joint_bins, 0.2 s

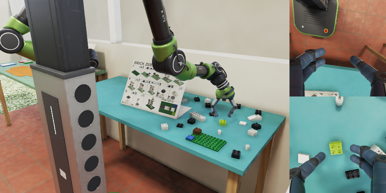R joints 3 14 65 -38 -63 -108, 567 -310 64, -1 0 -100, -46 89 1, 49, tips 0 -34 145, 12 33 146, -12 33 147. L joints -21 -50 127 -36 -96 -62, 132 270 137, -1 0 -100, -8 100 0, 50, tips 0 34 145, 12 -33 146, -12 -33 146. Torso joints 762. Base. Camera -505 -769 581, 68 64 -35, 68 -73 -2

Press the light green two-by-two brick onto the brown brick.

128 131 120 126 132 131 100 128 128 128 128 128 128 128 128 128 128 128 128 128 128 128 100 128 128 128 128 128 128 128 128 128 128 128 128 128
